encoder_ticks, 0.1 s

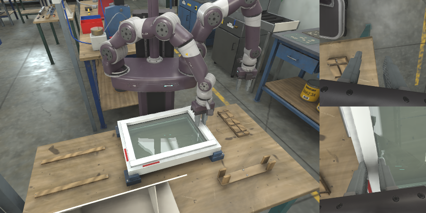R joints -64 47 18 80 0 35 -133, 261 225 89, 0 0 -100, 30 -95 1, 25. L joints 100 22 28 114 -1 15 -99, 6 500 119, -1 1 -100, 1 100 1, 44. Torso joints 770. Base. Camera 975 41 741, -79 -1 -61, 0 100 -1
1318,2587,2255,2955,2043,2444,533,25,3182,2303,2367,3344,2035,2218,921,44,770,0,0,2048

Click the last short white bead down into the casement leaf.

1319,2597,2257,2949,2044,2438,532,0,3181,2304,2366,3342,2034,2220,924,44,770,0,0,2048
